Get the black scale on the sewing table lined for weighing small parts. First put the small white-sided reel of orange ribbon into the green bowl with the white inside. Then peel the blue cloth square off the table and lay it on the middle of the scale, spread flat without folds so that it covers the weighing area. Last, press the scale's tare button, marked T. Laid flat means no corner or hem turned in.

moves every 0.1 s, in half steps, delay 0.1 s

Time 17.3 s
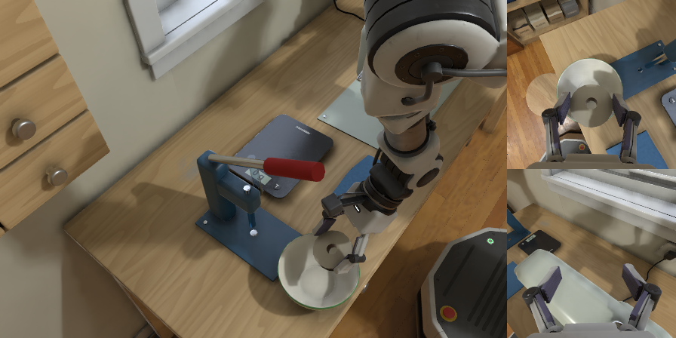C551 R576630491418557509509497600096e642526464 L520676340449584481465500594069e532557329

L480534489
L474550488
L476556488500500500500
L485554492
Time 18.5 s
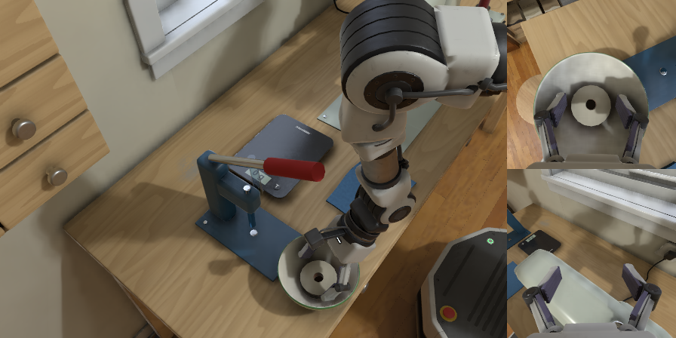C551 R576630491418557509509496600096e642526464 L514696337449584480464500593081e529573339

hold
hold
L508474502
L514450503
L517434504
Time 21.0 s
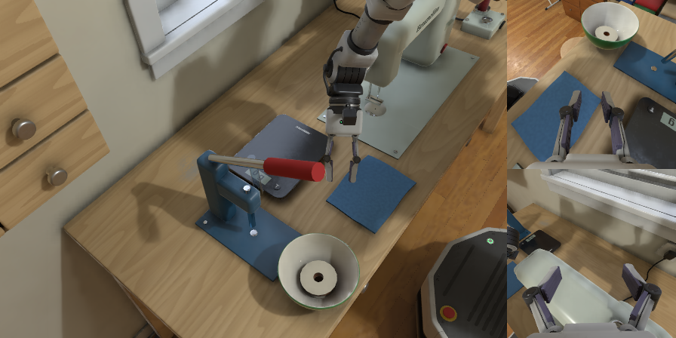C551 R576630491418557509509497600096e642526463 L532688389493570429401500510035e561579401

hold
hold
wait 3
L501498496
hold
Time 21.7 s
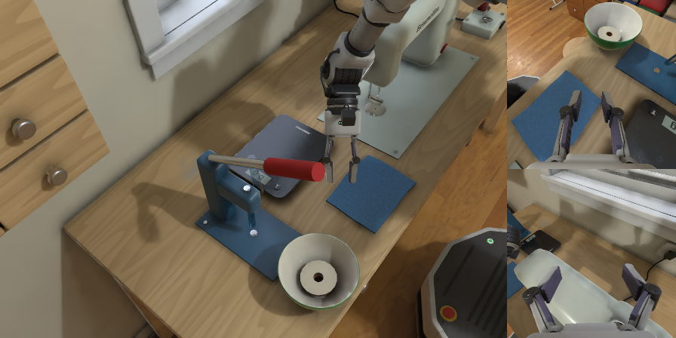C551 R576630491418557509509497600096e642526463 L532688389494570429400500509035e561579400

hold
hold
L498520491
L496542483
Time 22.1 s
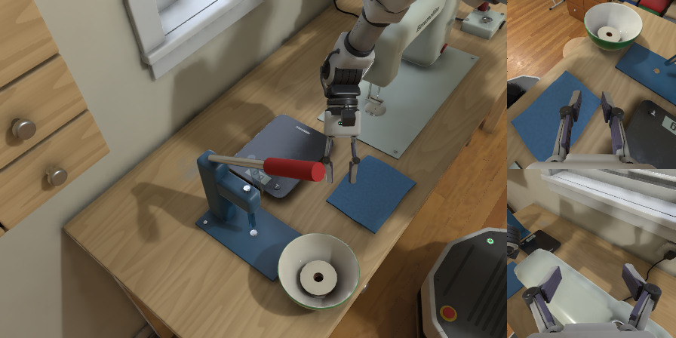C551 R576630491418557509509497600096e642526463 L532688388493570429400500510035e561579400

L496550483
L499544487
L500536492
L501530496501500502496
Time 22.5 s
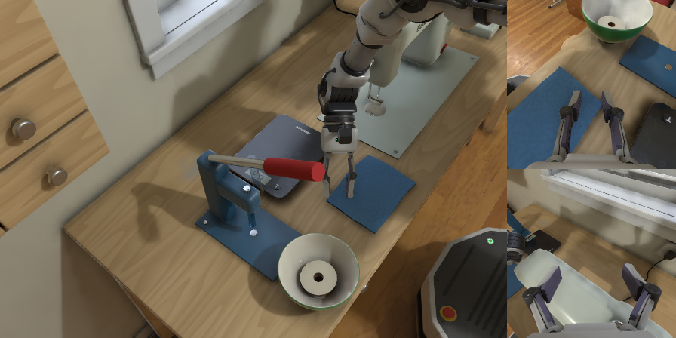C551 R576630491418557509509497600096e642526463 L531698385494570429400501509035e559588399

L502518499
L502506499500500500493
hold
L502498499500500500496
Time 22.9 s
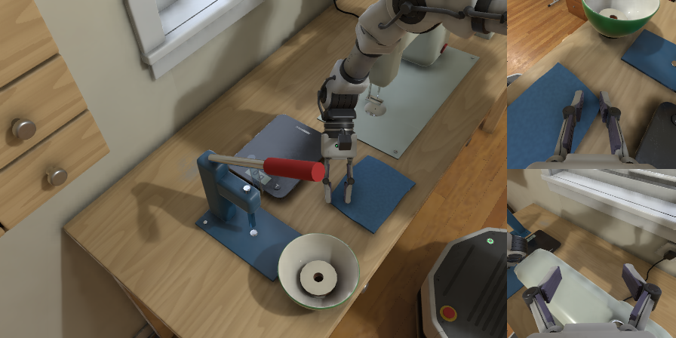C551 R576630491418557509509497600096e642526463 L531701385494570429400500509027e559592398

hold
L502500500500500500497
hold
L502498499500500500496
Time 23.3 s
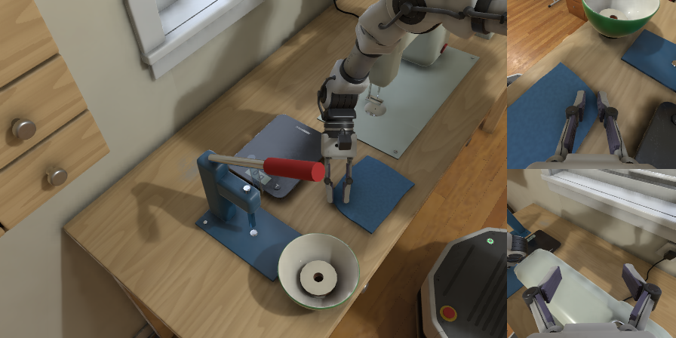C551 R576630491418557509509497600096e642526463 L531701386494570428400500509021e559593398

hold
L500500498500500502497
hold
L500498498498500500496
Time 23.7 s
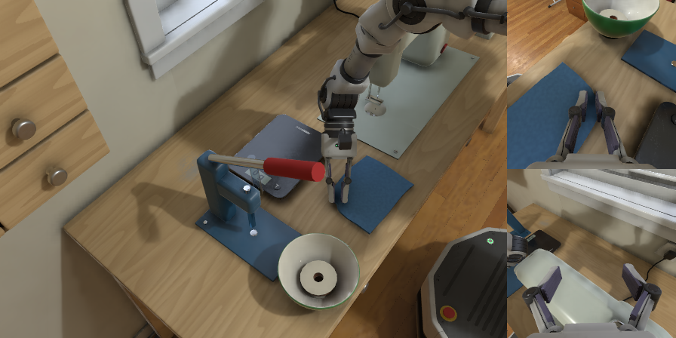C551 R576630491418557509509497600096e642526464 L531701385493569428400500509014e559593398

hold
L502500499500500500497
hold
L502500499500500500497
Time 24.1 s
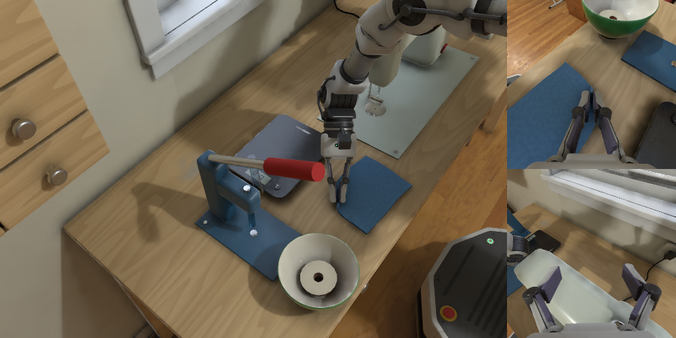C551 R576630491418557509509497600096e642526463 L531701386494569428400500509006e559593398

hold
L500500498498500500500
hold
hold
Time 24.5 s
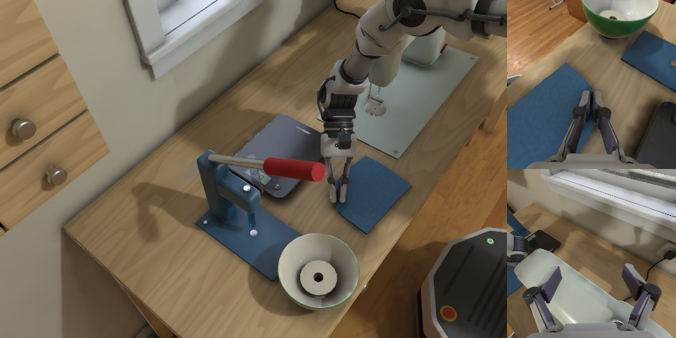C551 R576630491418557509509497600096e642526463 L531701386494568427400501509004e559594398

hold
L493488504500510498500
L483478512501520496500
L472466520499526494500
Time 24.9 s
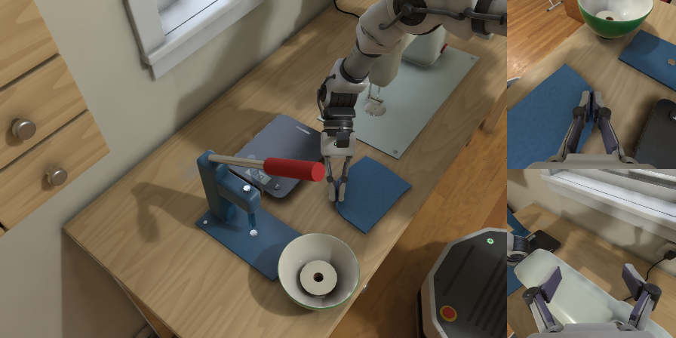C551 R576630491418557509509497600096e642526464 L529699387490569428401502516004e559592399

L465460525498532491500
L460458527498536491500
L462462528498538491500
L460466529498540493500
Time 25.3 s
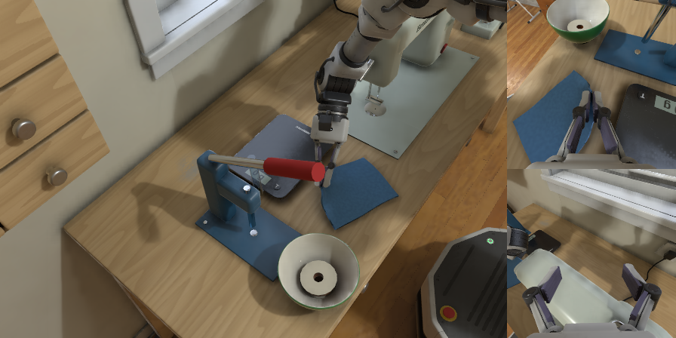C551 R576630491418557509509497600096e642526463 L522692392479569430407508536004e560587400

L460470529498540493500
L460476529497540495500
L461482532499540498500
L461490532500540498500
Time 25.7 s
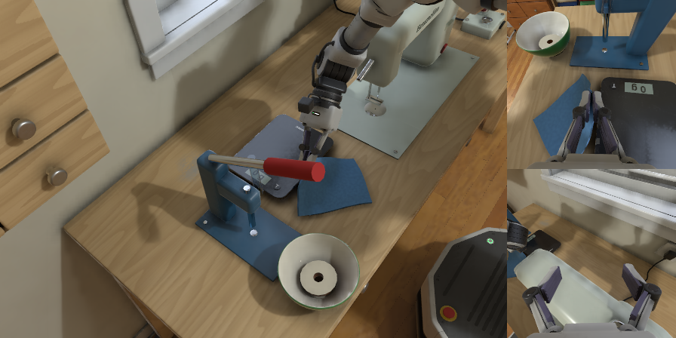C551 R576630491418557509509497600096e642526463 L512687399462569438424514563004e562582401

L463494532500540498500
L465498535502540500500
L466498537502540500500
L468498540502542500500
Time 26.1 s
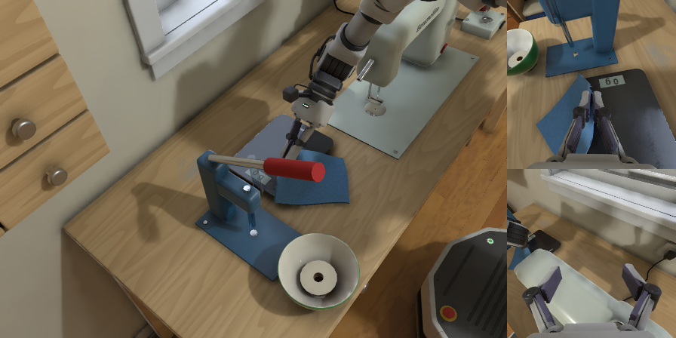C551 R576630491418557509509497600096e642526463 L504686407447569451444515582004e562581401

L471498542502542500500
L477500546502540499500
L480502547504540499500
L486508548506540499500
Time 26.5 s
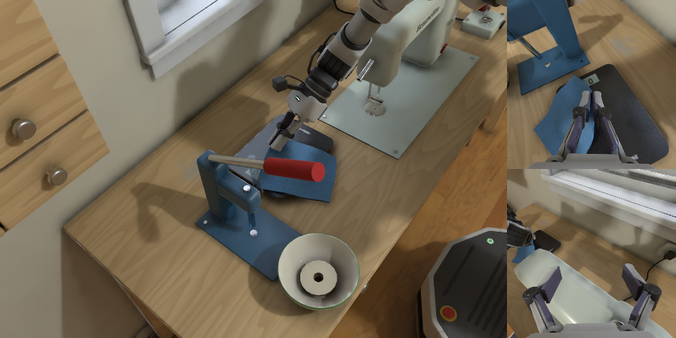C551 R576630491418557509509497600096e642526463 L499686416436570469470514594004e562581401

L492512550508540502500
L498518549508540500500
L504522550510540500500
L507524549513540499500
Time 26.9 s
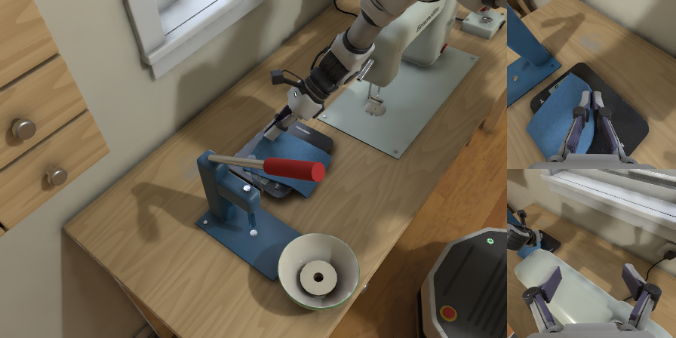C551 R576630491418557509509497600096e642526463 L497690427430571491498510600004e562583402

L511524548513538497500
L514524543513536497500
L515520539511532497500
L514512528507526498500
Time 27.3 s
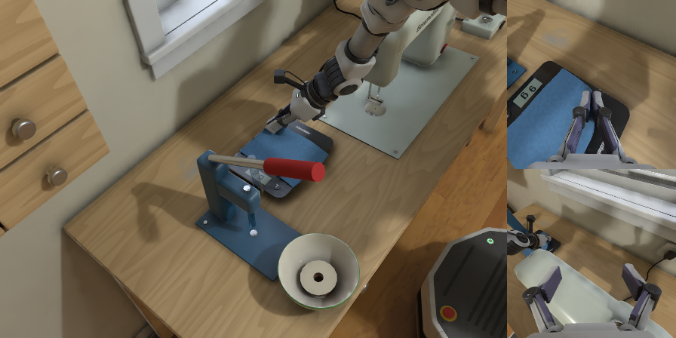C551 R576630491418557509509497600096e642526463 L499695436431572512520503598004e562585401

L510504519504518499500
L508502508502510499500
hold
hold
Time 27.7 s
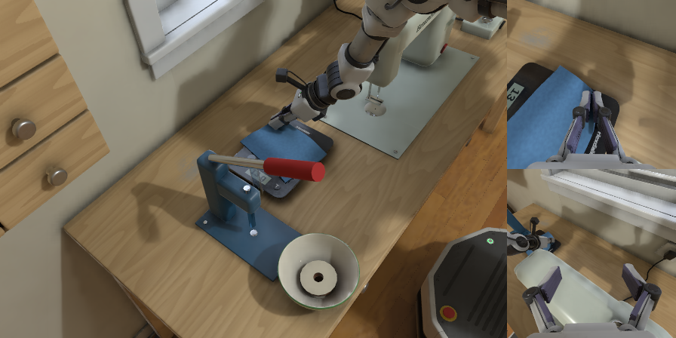C551 R576630491418557509509497600096e642526463 L501696440434572521531500595004e561586401

hold
L502500500500500500510
L503500505500500498519
L504500507
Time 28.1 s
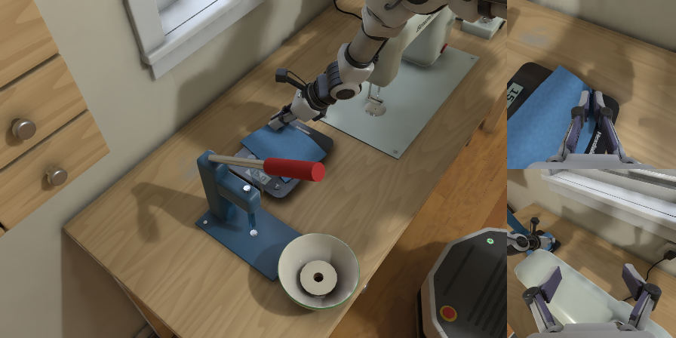C551 R576630491418557509509497600096e642526463 L501696440434572521531500595015e561586401

L505498505500502498512
L505498505499500498500
L503498505499500498511
L505500505
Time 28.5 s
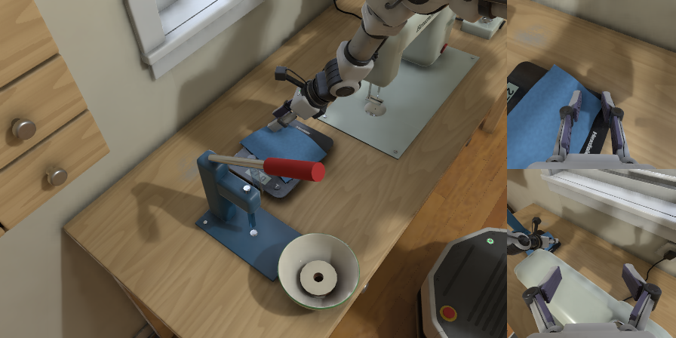C551 R576630491418557509509497600096e642526463 L501696442436574521531500595043e562587401

L505496505500500498500
L503478503
L501456496
L502448474501498502500
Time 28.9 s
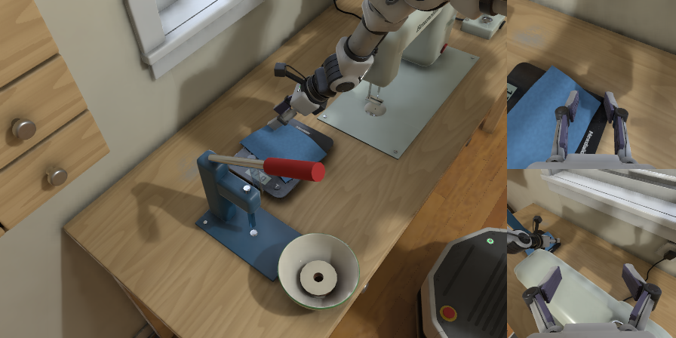C551 R576630491418557509509497600096e642526463 L501692443436574521531500595044e562583402

L502454449501496506497
L502472422500494508500
L503488404500492508500
L503498394502492509500
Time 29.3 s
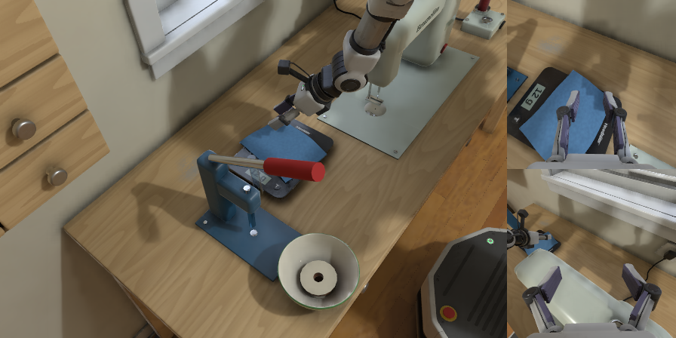C551 R576630491418557509508497600096e642526464 L502686429432571519528500596041e559574398

L502500391502492509500
L504502392500494508500
L505502394500494508500
L507500403502494509497
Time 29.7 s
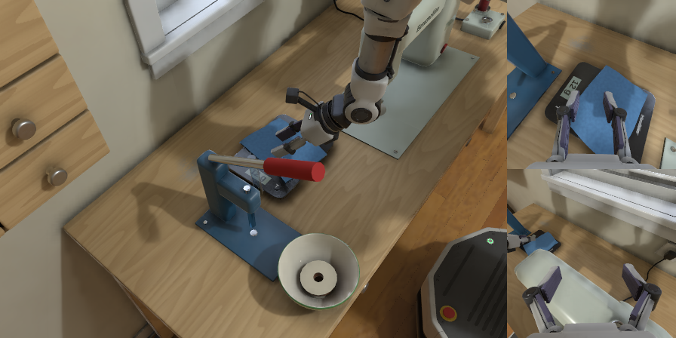C551 R576630491418557509508497600096e642526464 L502686410428567518525501597041e553572392

L506500417502494509500
L505500437502494509500
L502502459502494507500
L503500480501496504500
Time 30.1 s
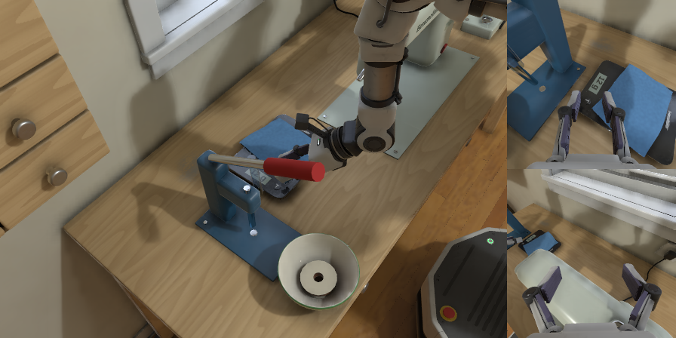C551 R576630491418557509508497600096e642526464 L503686394424562516521500598038e545574383

hold
hold
hold
hold
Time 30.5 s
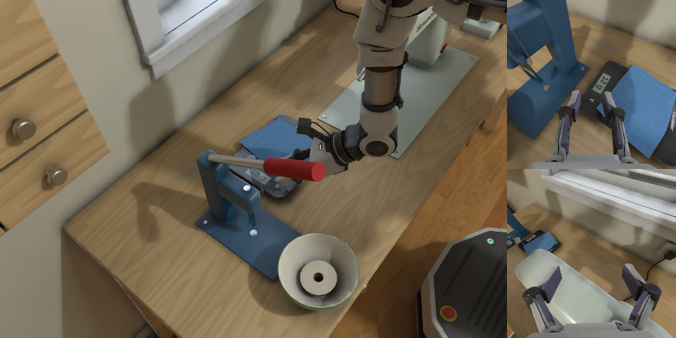C551 R576630491418557509509497600096e642526464 L503686393423562516520500598038e545574382

L491512502500492498480
L483524502499486498462
L483530502499484496500
L487526501499486496500
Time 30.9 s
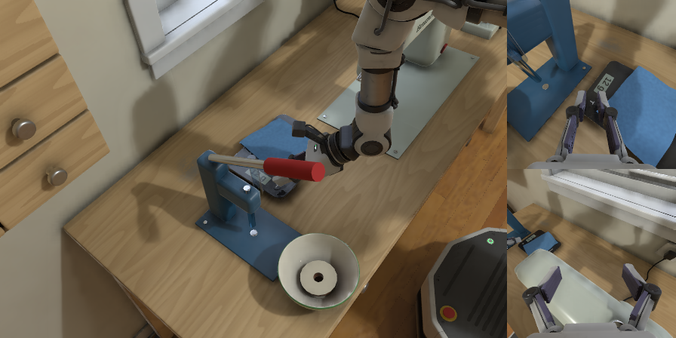C551 R576630491419557509509497600096e642526463 L500691393423563509512500599000e546578384

L491524502500490498500
L496522501
L500520500
L502520499
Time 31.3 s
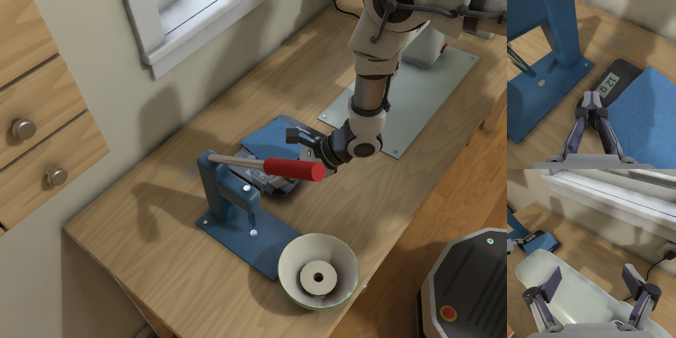C551 R576630491418557509509496600096e642526463 L499696394423564506507500600000e547583385

hold
hold
L502500499
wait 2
L504476499
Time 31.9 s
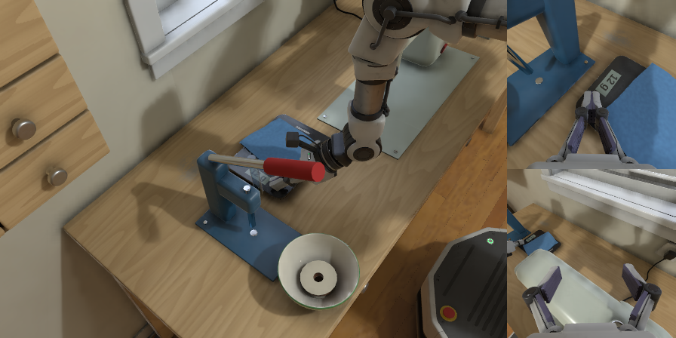C551 R576630491418557509509497600096e642526464 L499698394423564506508500600000e547584385

L513452499498500500525
L534432502
L556428505500500500540
L565434505500500500530
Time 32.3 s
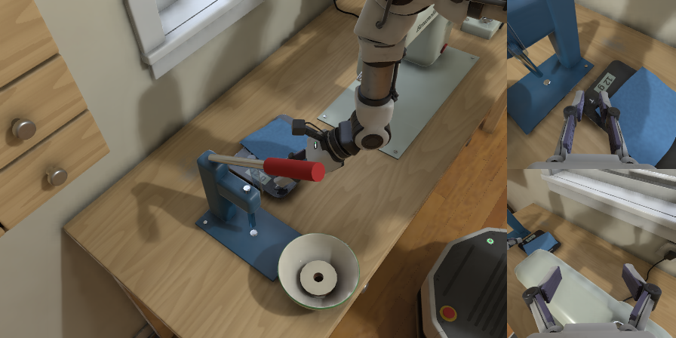C551 R576630491418557509509497600096e642526463 L505686394424564506508500600044e550572388

L561446504500498500523
L548462505
L534472504
L518484500
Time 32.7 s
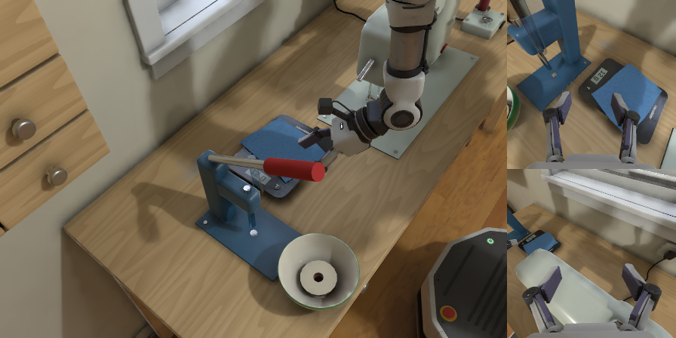C551 R576630491418557509509497600096e642526463 L515678395424564506507500600067e556565393

hold
hold
hold
hold
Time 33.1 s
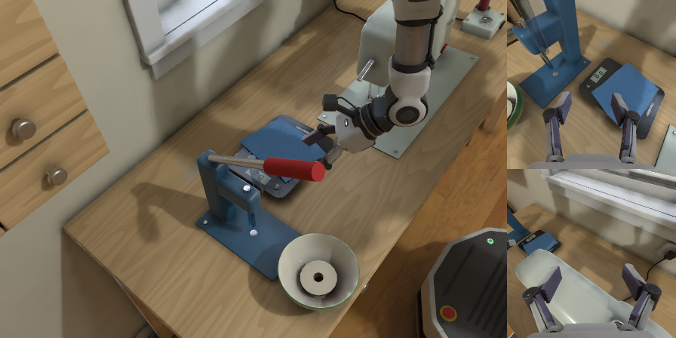C551 R576630491418557509509497600096e642526464 L516677395424564505507500600067e558563394

hold
L504498501
hold
hold
L502498500
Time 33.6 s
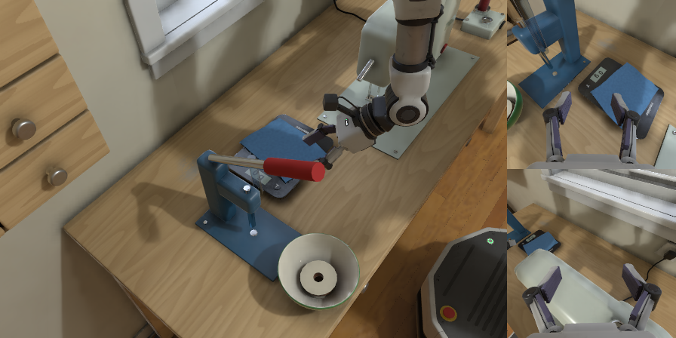C551 R576630491418557509509497600096e642526464 L516677396424564505507500600067e558563395

hold
hold
hold
hold
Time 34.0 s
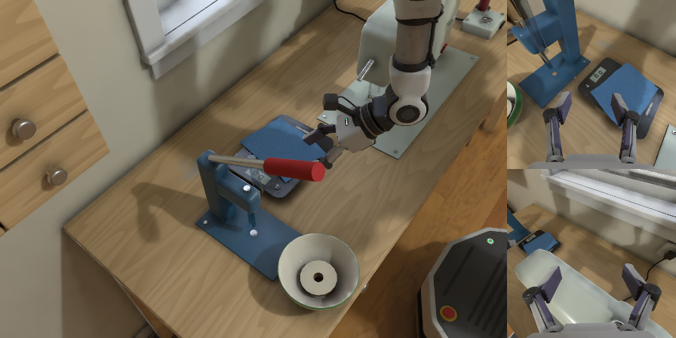C551 R576630491418557509509497600096e642526464 L516677396424564505507500600067e558563395

hold
hold
hold
hold
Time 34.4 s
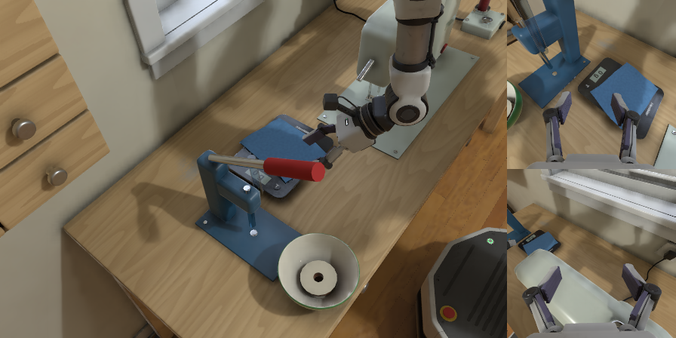C551 R576630491418557509509497600096e642526464 L516677396424564505507500600067e558563395

hold
hold
hold
hold
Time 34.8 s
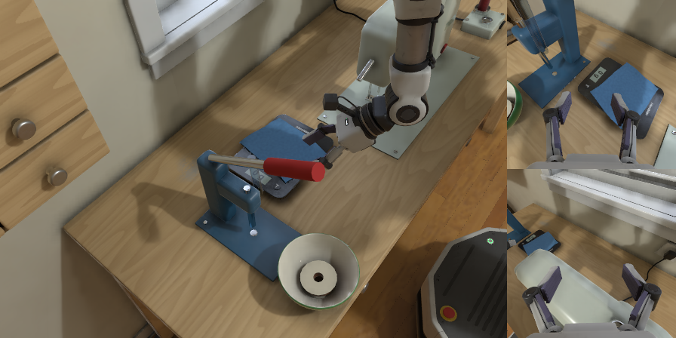C551 R576630491418557509509497600096e642526464 L516677396424564505507500600067e558563395

done
